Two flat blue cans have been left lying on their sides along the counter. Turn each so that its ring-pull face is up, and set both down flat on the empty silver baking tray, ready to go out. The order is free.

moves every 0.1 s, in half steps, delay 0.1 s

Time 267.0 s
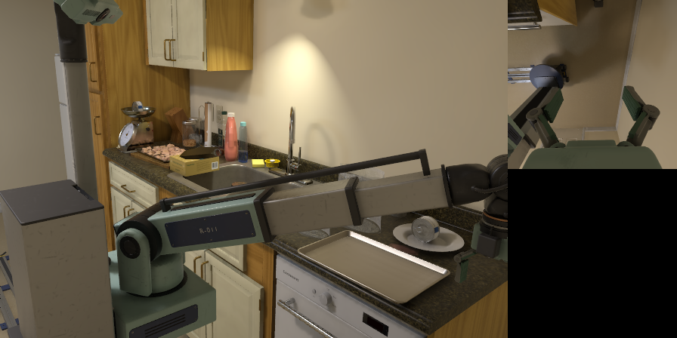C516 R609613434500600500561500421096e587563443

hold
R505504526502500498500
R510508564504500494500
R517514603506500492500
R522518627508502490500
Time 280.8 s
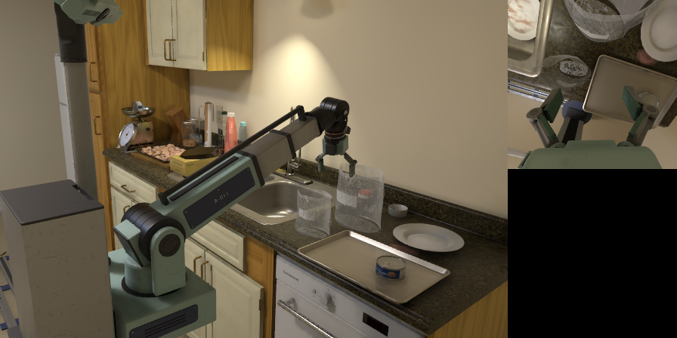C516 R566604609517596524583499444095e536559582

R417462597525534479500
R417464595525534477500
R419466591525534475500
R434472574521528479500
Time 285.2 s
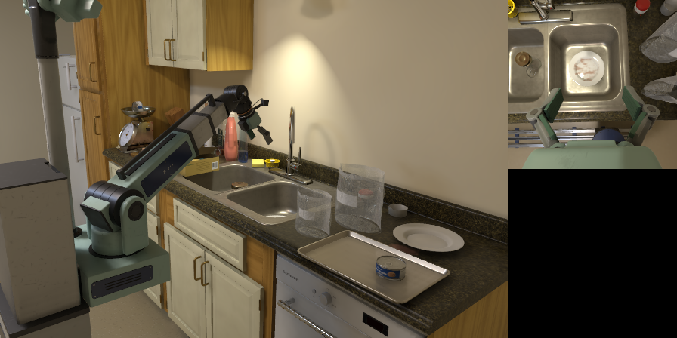C516 R504594686544583535561500421095e466558648

B499571500
B499573500
B500574500
B500575499
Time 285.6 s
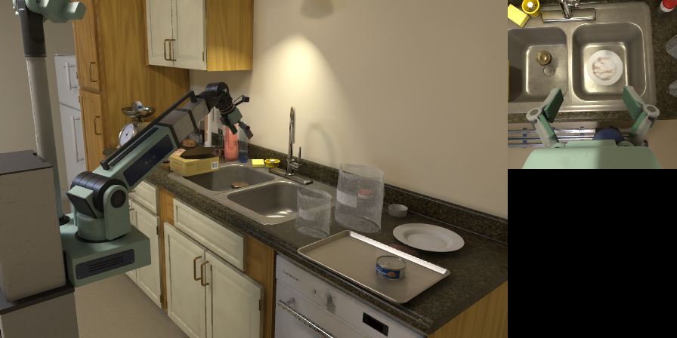C516 R485594710544583535561500421095e447558672

B500575499
B500576500
B499576500
B499575500
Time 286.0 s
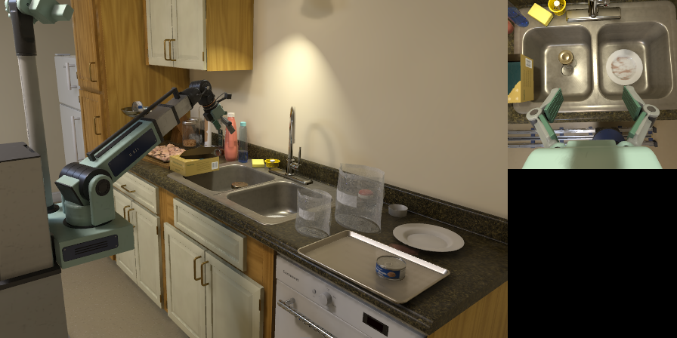C516 R465595736544583534561500421095e427558698

B500574499
B500573499
B500572500
B500571500
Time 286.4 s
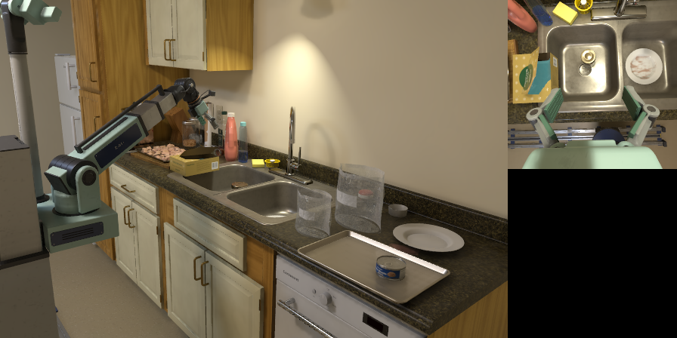C516 R446594761544583534561500421095e408558723

B499568500
B499565499
R499500498 B500563499
B500560500
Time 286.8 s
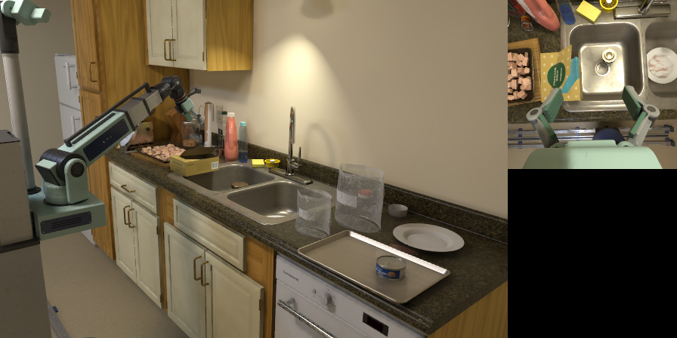C516 R429595783544583534561500421095e391558745

B499556500
B499552500
B500549500
B500545500
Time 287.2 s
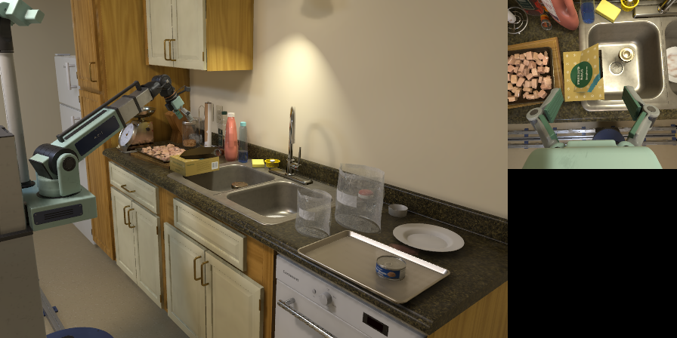C516 R415595801544583534561500421095e376558763

B500540499
B500535499
B499531500
B499526500
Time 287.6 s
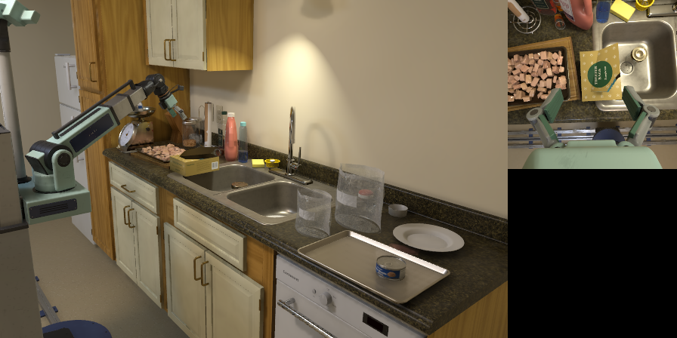C516 R406595813544583534561500421095e367558776

B500521500
B500516500
B500511500
B500506500
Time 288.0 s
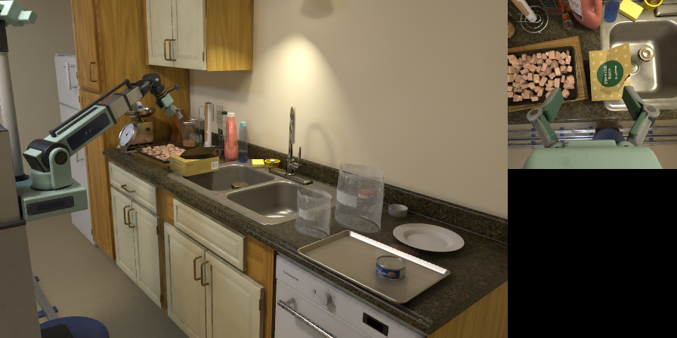C516 R401595819544583534561500421095e362558782

hold
hold
hold
hold
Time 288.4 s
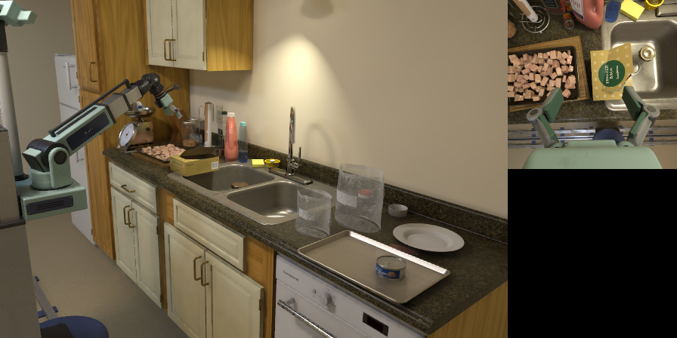C516 R401595820544583534561500421095e362558782

hold
R473494530
R446490561
R421484590
R411482600
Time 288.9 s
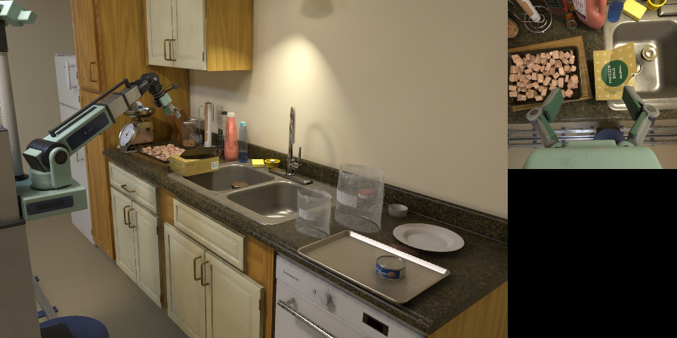C516 R396594825544583534561500421095e356557789

R409482604
R408484607
R409484609
R409484609
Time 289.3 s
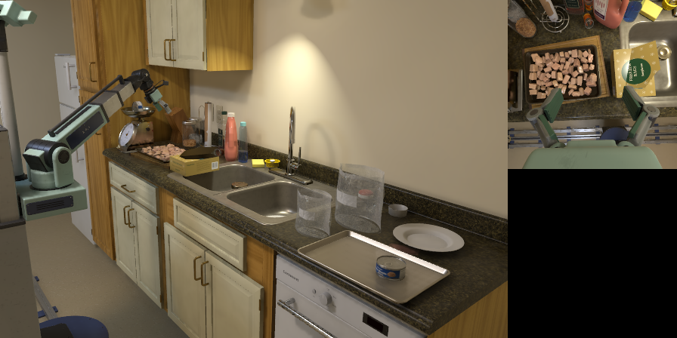C516 R380591842545583534561500420095e344554805

R409484609500500500500
R409484609
R409486609
R409486609
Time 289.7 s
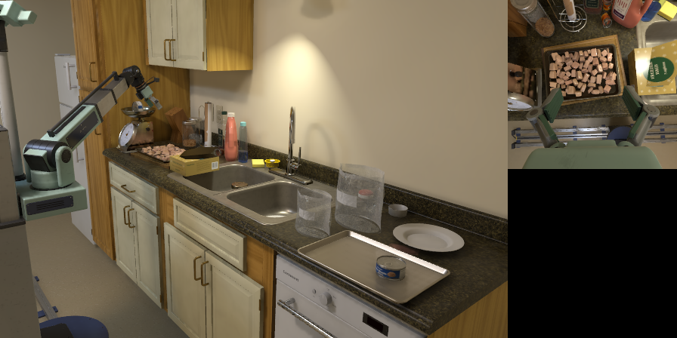C516 R365588861545583534560500420095e331551822

R409486609
R409484609
R409484609
R406482608
